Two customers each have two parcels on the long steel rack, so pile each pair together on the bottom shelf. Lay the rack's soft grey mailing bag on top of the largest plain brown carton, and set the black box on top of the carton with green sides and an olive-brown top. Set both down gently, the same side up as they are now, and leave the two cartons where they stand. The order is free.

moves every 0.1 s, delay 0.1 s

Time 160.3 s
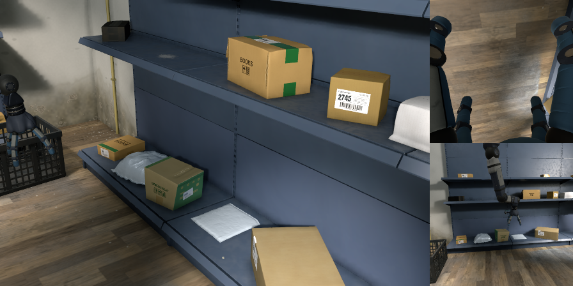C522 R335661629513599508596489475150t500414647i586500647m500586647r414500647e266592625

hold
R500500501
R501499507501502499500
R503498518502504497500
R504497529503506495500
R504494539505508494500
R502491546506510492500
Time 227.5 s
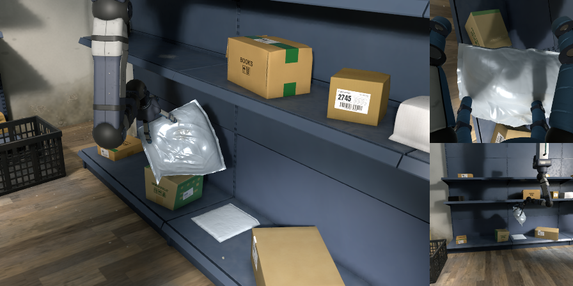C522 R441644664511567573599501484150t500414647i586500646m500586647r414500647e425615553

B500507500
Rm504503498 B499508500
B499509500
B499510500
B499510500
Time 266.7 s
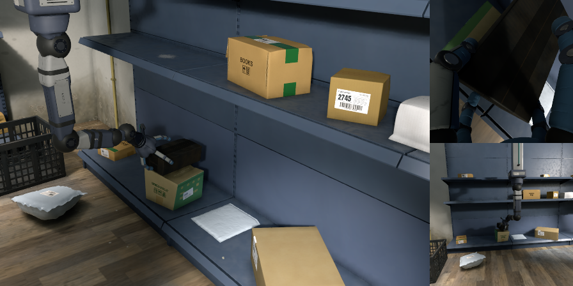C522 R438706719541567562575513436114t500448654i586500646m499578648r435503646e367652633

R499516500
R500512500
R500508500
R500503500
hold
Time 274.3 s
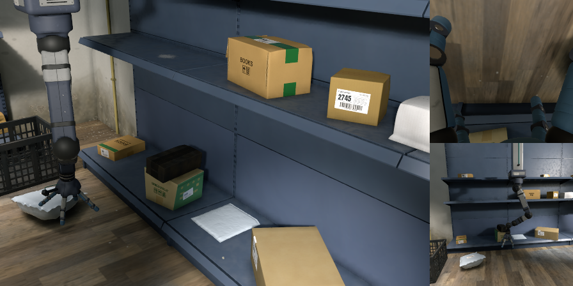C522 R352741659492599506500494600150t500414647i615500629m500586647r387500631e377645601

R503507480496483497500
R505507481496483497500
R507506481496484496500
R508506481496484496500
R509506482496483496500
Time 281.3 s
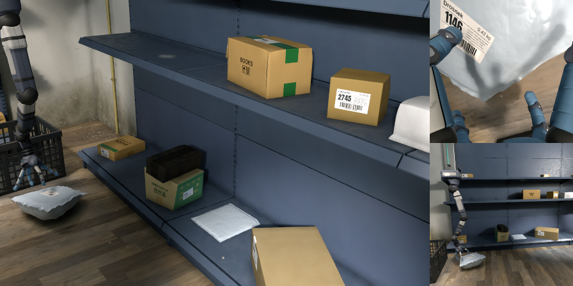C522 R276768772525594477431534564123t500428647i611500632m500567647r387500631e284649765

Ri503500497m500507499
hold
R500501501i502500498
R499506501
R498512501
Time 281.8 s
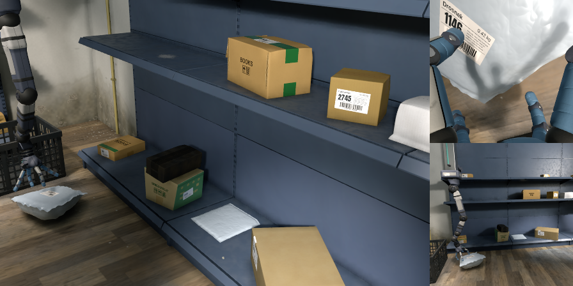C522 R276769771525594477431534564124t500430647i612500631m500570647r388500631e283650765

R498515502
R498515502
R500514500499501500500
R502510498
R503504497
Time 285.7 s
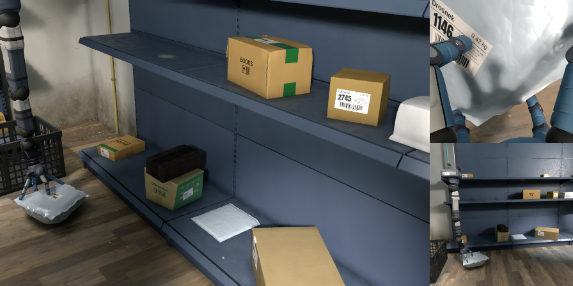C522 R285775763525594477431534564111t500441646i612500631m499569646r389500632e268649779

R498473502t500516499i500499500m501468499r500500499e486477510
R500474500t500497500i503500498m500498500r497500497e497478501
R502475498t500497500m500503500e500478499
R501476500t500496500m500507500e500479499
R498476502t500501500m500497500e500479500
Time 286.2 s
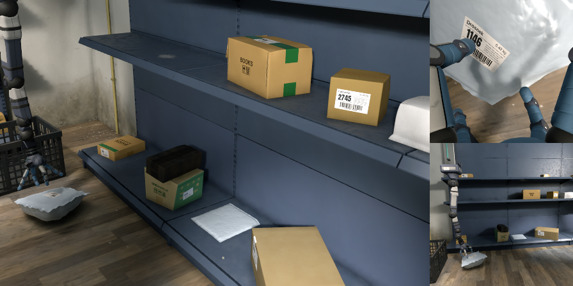C522 R286762763526594476431535564098t500443646i613500631m500557647r390500633e262637784

R499476501t500504500e500479500
R501476500t500505500m500495500e500479499
R501479500t500505500m500495500e503479497
R500486500t500505500m500495500e523483480
Rt500505500m500495500e521492482
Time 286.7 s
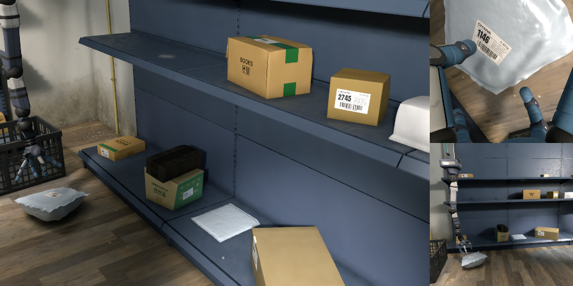C522 R286750763526594477431534564089t500448646i614500629m500553647r389500633e263624783

Rt500505500m500495500
R498501502t500505500m500495500
Rt500505500m500495500e500500500
Rt500505500m500495500
Rt500505500m500495500
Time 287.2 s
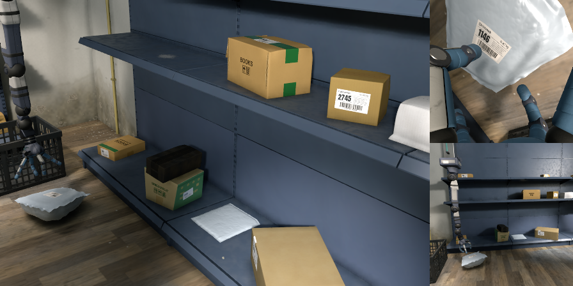C522 R285748764525594477431534564074t500456646i614500629m500546647r389500633e268622779

Rt500505500m500494500
Rt500505500m500494500
Rt500505500m500494500
Rt500504500m500494500
Rt500504500m500494500
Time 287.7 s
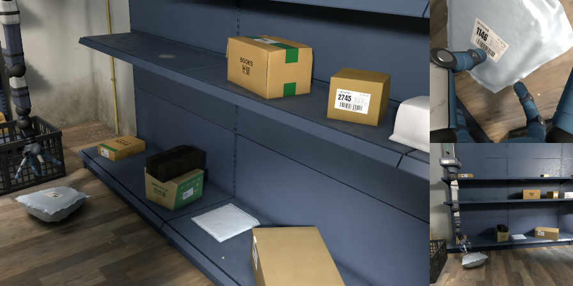C522 R286748763525594477431534564058t500464646i614500629m500538647r389500633e268622779

Rt500504500m500494500
Rt500504500m500494499
Rt500504500m500494499
Rt500504500m500495500
Rt500504500m500496500
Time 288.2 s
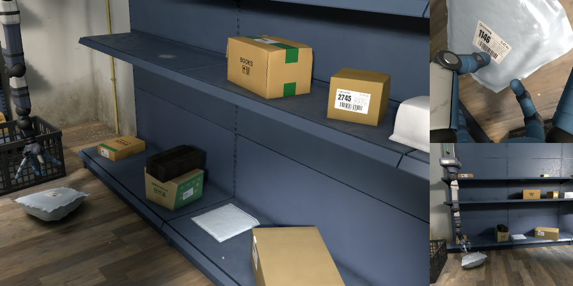C522 R286748763525594477431534564043t500470646i614500629m500529646r389500633e268622779

Rt500504500m500496500
Rt500504500m500495500
Rt500504500
Rt500504500m500495500
Rt500504500m500495500
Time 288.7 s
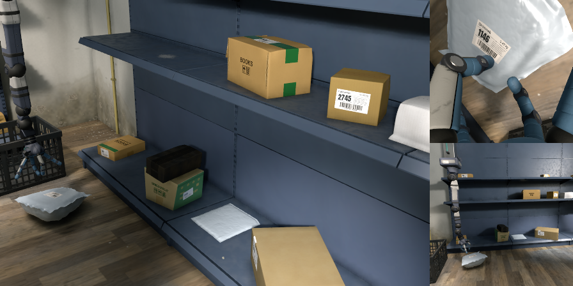C522 R286748763525594477431534564030t500476646i614500629m500523647r389500632e268622779

Rt500504500m500495500
Rt500504500m500495500
Rt500504500m500495500
Rt500505500m500495500
Rt500505500m500495500
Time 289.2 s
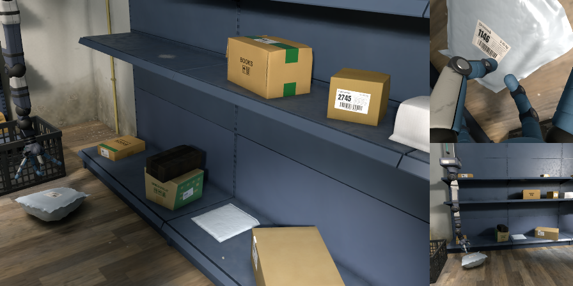C522 R286748763525594477431534564017t500482646i614500629m500516647r389500632e268622779

Rt500505500m500495500
Rt500505500m500494500
Rt500505500m500494500
Rt500498500m500503499
Rt500493500m500508499
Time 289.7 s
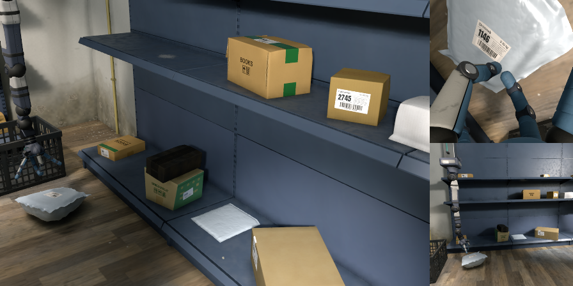C522 R286748763525594477431534564002t500490647i614500629m500509647r389500632e268622779

Rt500490500m500512500
Rt500489500m500513500
Rt500489500m500512500
Rt500489500m500512500
Rt500489500m500512501
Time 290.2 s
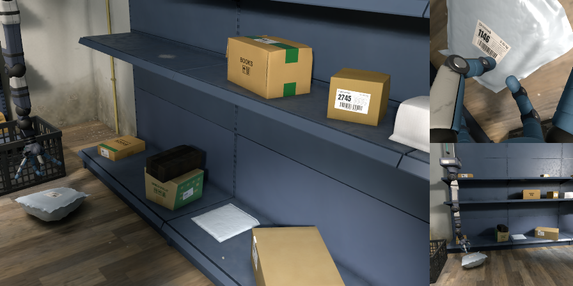C522 R286748763525594477431534564029t500477646i614500629m500522646r389500632e268622779

Rt500489500m500512500
Rt500489500m500512500
Rt500489500m500512500
Rt500489500m500512500 B501498500
Rt500489500m500512500 B504489500
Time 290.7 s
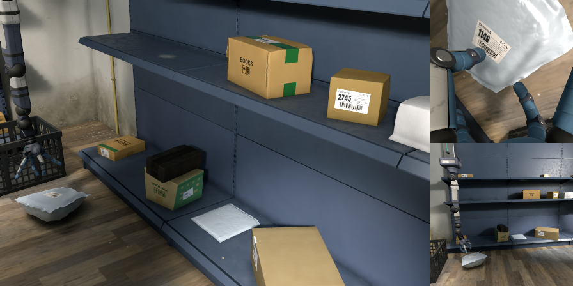C522 R286748763525594477431534564064t500460647i614500629m500539646r389500632e268622779

R501500499t500489500m500512500 B508479500
Rt500489500m500512500 B509475500
Rt500489500m500512500 B507481500
Rt500489500m500512500
Rt500489500m500512500r496500496
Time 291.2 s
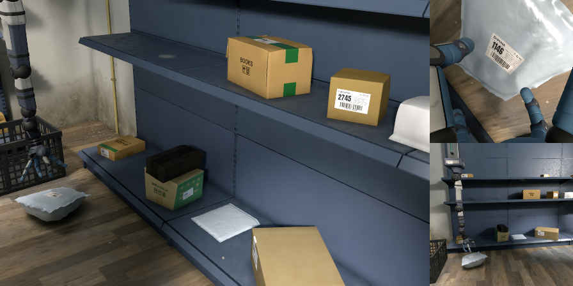C522 R295748756526594477431535564099t500442647i614500629m500557647r389500632e277622773

Rt500490500m500512500
Rt500491500m500511500
Rt500488500m500511500
Rt500490500m500511500
Rt500491500m500508500
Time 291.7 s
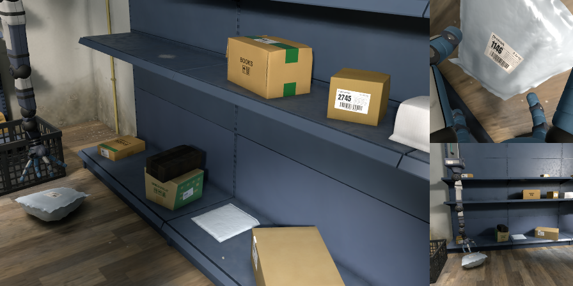C522 R294748757525594477431534564134t500425647i614500629m500575647r389500632e277622773

Rm500507500
hold
Rt500498500
Rt500501500m500499500r496500497
R494500506t500508500m500495500e507500494
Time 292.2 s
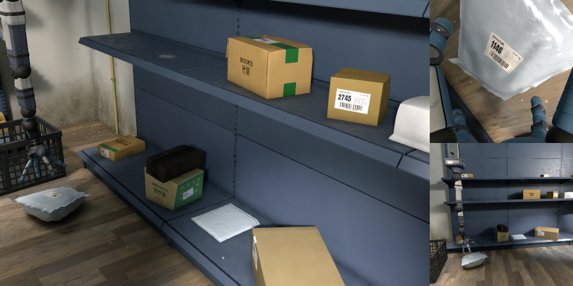C522 R294748757525594477431534564150t500416647i614500629m500586647r389500632e277622773

R487499512t500511500m500492500e508500492
R483498515500501500500t500511500m500490500e502500498
R481498517m500490500e495500504
R481498518t500501501i499500501m500492502r501500501
R483498516t500493499i500499500m500501499r500500499
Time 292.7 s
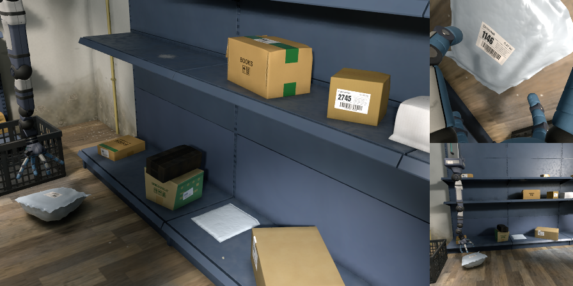C522 R287748763525594477432534564129t500429647i614500629m500574647r386500629e278622772

R489499510t500496499i501500500m500500499r500500499
Rt500502499m500499499r499500499
Rt500511501i499500501m500488501r500500501
Rt500526501i496500504m500466500r502500502
Rt500501500i500500499m500501500r501500501
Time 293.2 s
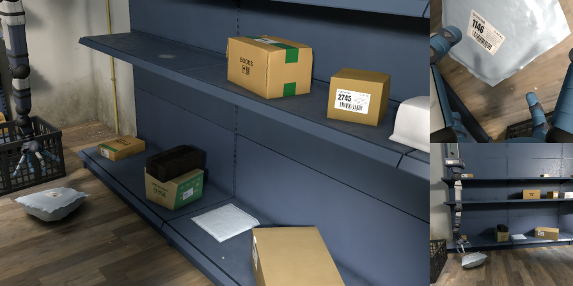C522 R282747768525594477432534564124t500429647i614500630m500569647r385500629e275622774

R500503500r499500499e499503501
R500509500r497500498e499509501
R500516500m500508498r496500497e499516501
R500523500i500500501m500503499r498500498e485519515
R500528501e486521514
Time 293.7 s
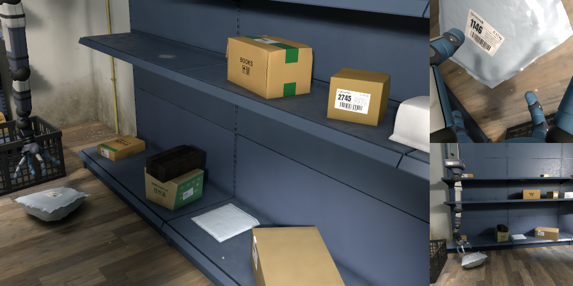C522 R282751768525594477432534564123t500430647i614500629m500569647r386500630e274626775

R498526502i500500501e496521504
R501525499r498500498e500522500
R501525498e500522500
R499524501i501500499e500521500
R499525501e500522500
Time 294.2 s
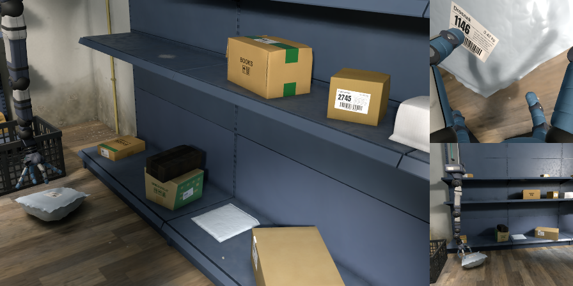C522 R282764768524594477431533565124t500430647i613500630m500570647r387500631e271638778

R500525500i502500498e500522500
R501524500e500522500
R500519500e512522489
R499512500e517516484
hold
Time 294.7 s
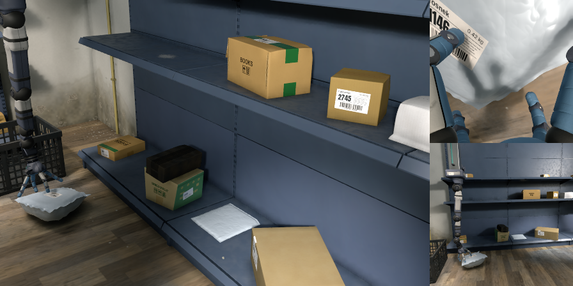C522 R282776768525594477432534565124t500430647i613500631m500570647r387500631e273651777

hold
hold
hold
hold
R504501497
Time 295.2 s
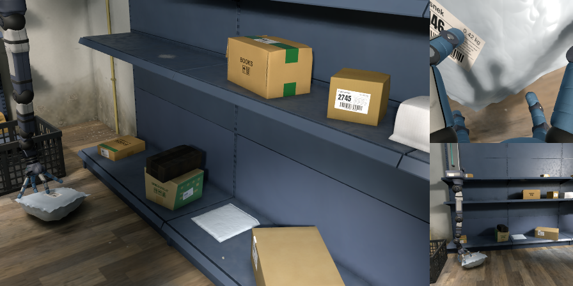C522 R282777768525594477432534564124t500430647i613500631m500570647r387500631e275652774

R506502496499501500500
R507502494
R506501495i503500497
R507501493e507501493
R509501492500500500500i503500497e510501490
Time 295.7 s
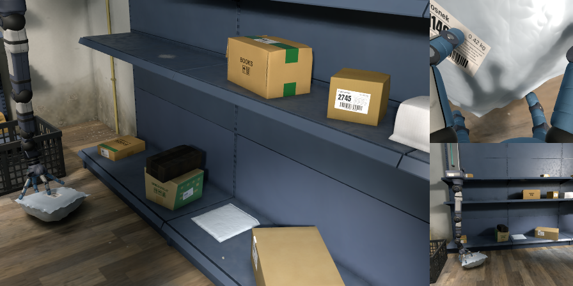C522 R284778766525594476432535565125t500430647i613500630m500571647r387500631e273652777

R509500492i504500496m500499500e508500492
R508500493i502500498e506499494
R508500494i501500498m500498500e505500495
R508500494e504500496
R506500495e502500498
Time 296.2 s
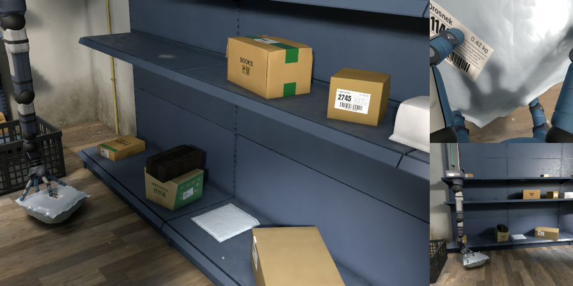C522 R288778762524594476432534565126t500430647i616500628m500572646r387500631e277652773

Ri501499498m500497501e501500499
Ri501499497
Ri501499497
Ri502499496m500497501
R502500500i502500496r498500498
Rt500503500i501500499m500495500
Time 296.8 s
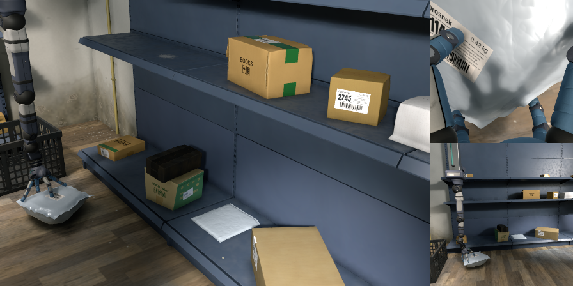C522 R289778761524594476432534565125t500430647i614500629m500571647r387500631e277652772

Rt500504500
Rt500504500
Rm500494500
Rt500503500
Rm500494500
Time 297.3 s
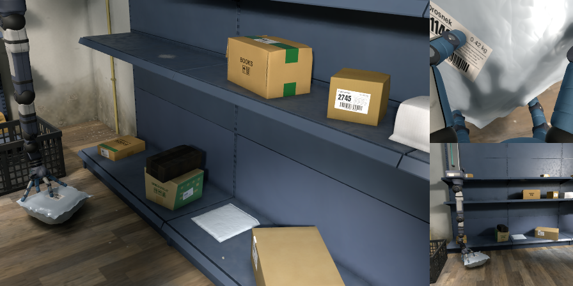C522 R289778761524594476432534565120t500433647i614500630m500569646r388500631e277652772

Rt500503500m500494500
Rt500503500m500493501
Rt500503500m500493501
Rt500503500
Rt500503500
Rt500504500
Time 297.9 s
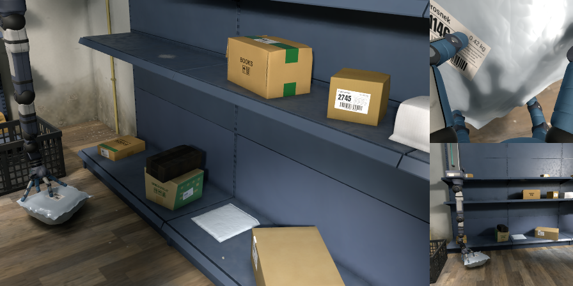C522 R289778761524594476432535565113t500436646i614500630m499565646r388500631e277652772

hold
Rt500504500m501499500
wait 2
Rt500503500m500498500
hold
Rm500498501
hold
Rt500506501i500501500m500486501r498500498
Rt500521499i497500502m500464498r501500501
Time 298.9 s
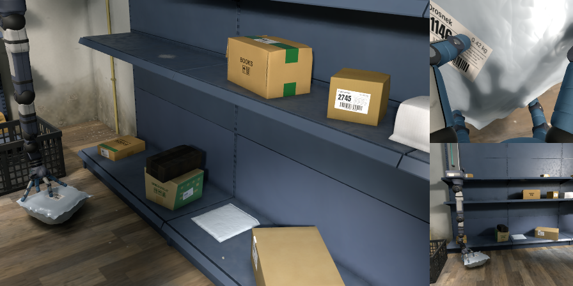C522 R289778761524594475432535565113t500439646i614500629m500568646r388500631e277652772

Rt500534494i494500505m500446489r504500503
Rt500535491i492500507m500447484r507500505
Rt500537487i492501506m501449478r507500505
Rt500535486i493501505m501457479r506500505
Rt500534486m501462481r507500505
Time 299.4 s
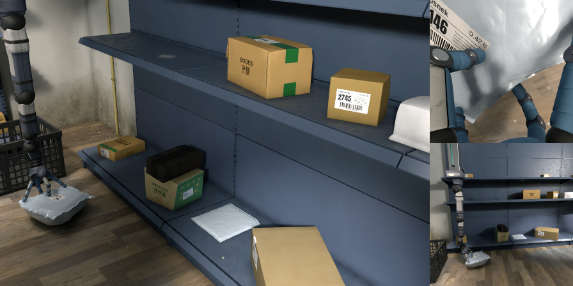C522 R289778761524594476432535565051t500463644i608500635m498531642r393499635e277652772

Rt500531486i493499505m503465482
Rt500529486m503466482r506501504
Rt500528486m504466481r507501504
Rt500528486m504465480
Rt500528485i496500503m503464478r507500504
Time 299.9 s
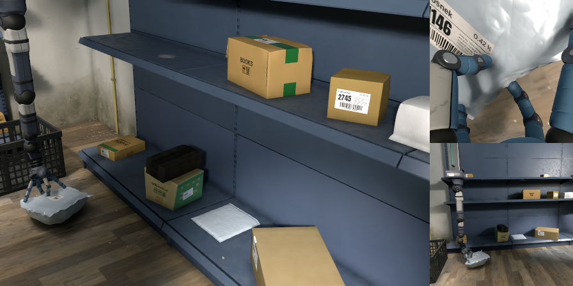C522 R289778761524594476432534565037t500472644i605500637m498525642r398500639e277652772

Rt500528485r507500504
Rt500529484m501464478
Rr507500504
hold
Rt500520490i499500501m499475486r502500501
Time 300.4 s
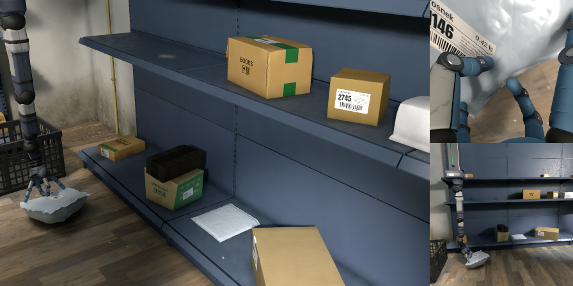C522 R289778761524594476432534565026t500477644i603500638m501519641r403500642e277652772

Rt500491502i504500497m499506503r491500495
Rt500462504i511500491m499541507r487500491
Rt500456502m498549504r487500491
Rt500462497m497546498
Rt500477496i507500494m498535494r494500495
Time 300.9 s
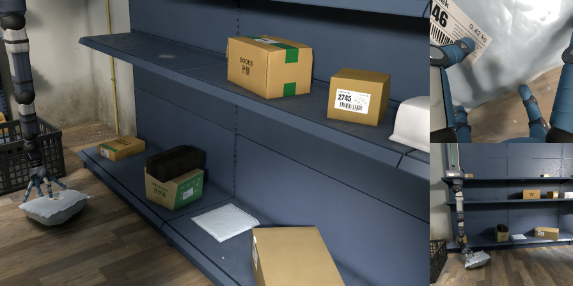C522 R289778761524594476432534565102t500438648i609500634m501556648r394500636e277652772

Rt500489497i504500496m499525493
Rt500502501i504500496r496500497
Rt500506502i502500498m500502500
Rt500506502m501489504r496500497
Rm501486504r496500496
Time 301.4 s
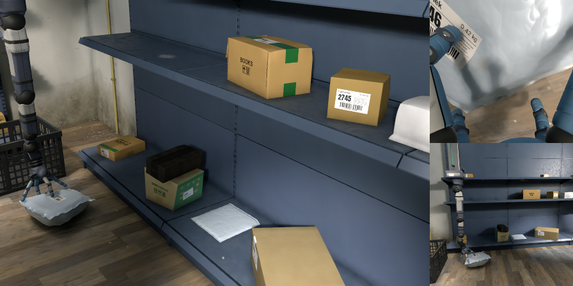C522 R289778761525594476432534565140t500427646i615500629m499584643r389500632e277652772

Rm501489503
Rt500501500r497500497
Rr497500498
Rm500499500
Rr497500497
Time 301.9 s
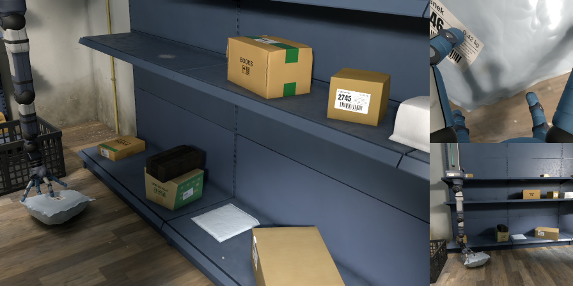C522 R289778761525594476432534565125t500430647i615500628m500571647r387500631e277652772

hold
Rr499500499
hold
R501500499
R503499496500501499500
R505498493
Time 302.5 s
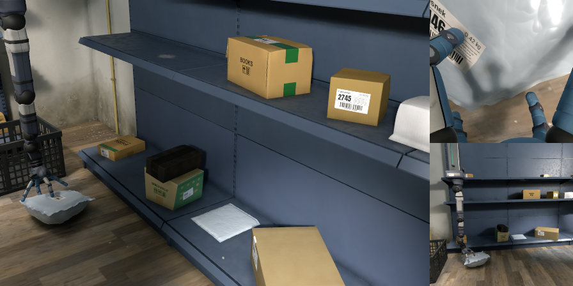C522 R290778761525594476432535565124t500430647i615500629m500570647r385500629e277652772

R506498493499501499500
R507499493
R505499494499501499500
R506498493499500498500i499500501
R508498493498500498500
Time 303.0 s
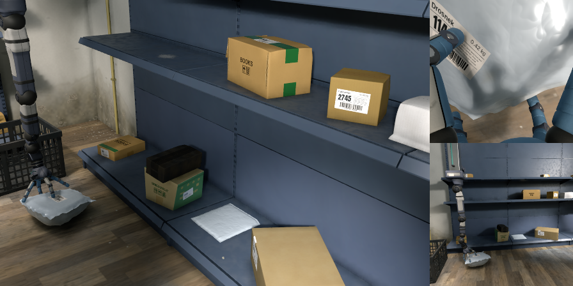C522 R293777757526593474434537566125t500430647i615500628m500571646r385500629e281652769

R509498493498500498500
R507498493498500498500
R508496493497500497500i497500502m500498501
R508494494496500496500i497500503
R508493494495500495500
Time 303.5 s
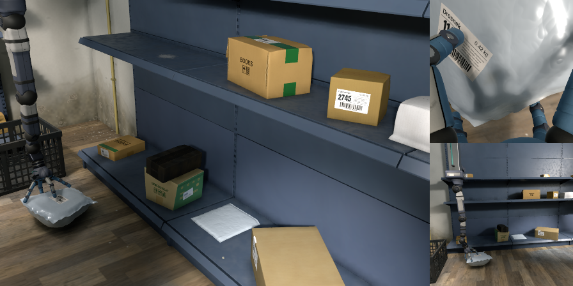C522 R296775753530590469436543564127t500430647i615500628m500573646r385500629e281652768

R507493494495500494500m500495501
R505493495495500494500i498500502
R506492495495499495500i499500500
R506492494495500495500i501500499m500495501
R507492493495500495500i502500498m500495500
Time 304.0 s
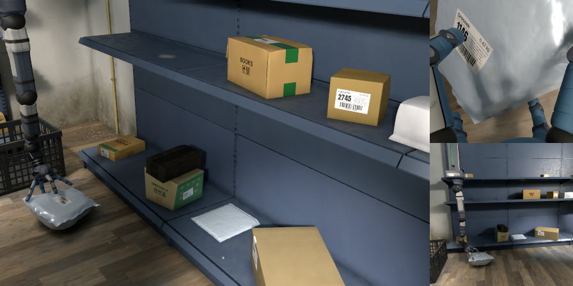C522 R299771750538584462440554559126t500430647i612500631m500572647r385500629e281652768

R505492495495500495500i504500496
R504491495495500495500i503500497
R505491495495500495500i503500497
R506491495495500495500
R504491496495500495500
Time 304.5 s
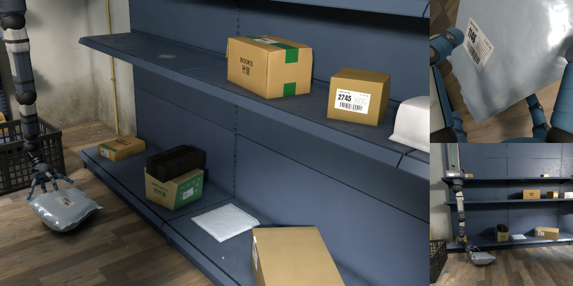C522 R302767747546576455446564554123t500430647i612500631m500569646r385500629e280652769

R504491496495500495500
R504490496495500495500m499498501
R504490496495500495500
R504492496496500496500
Rm500498501
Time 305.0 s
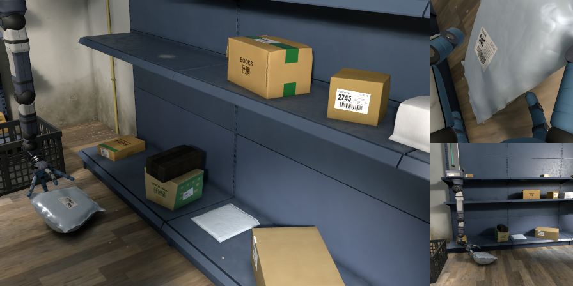C522 R305761745552568448452573548124t500430647i612500631m499570647r385500629e278652772

hold
R501499499
hold
Rm500498500
hold
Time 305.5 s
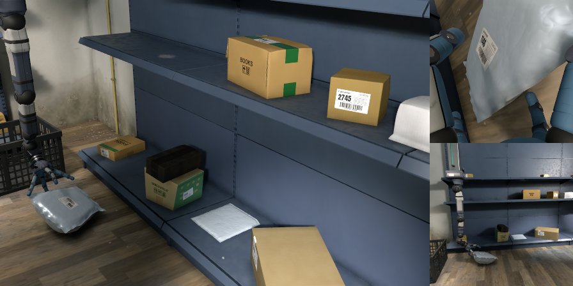C522 R305761745553567448453574547124t500430647i612500631m500570647r385500629e278652772

R499501500500500501500
R495502501499499504500
R491503501499499506500m501498500
R489504501499499507500
R489505501499499506500
R489505502499499506500
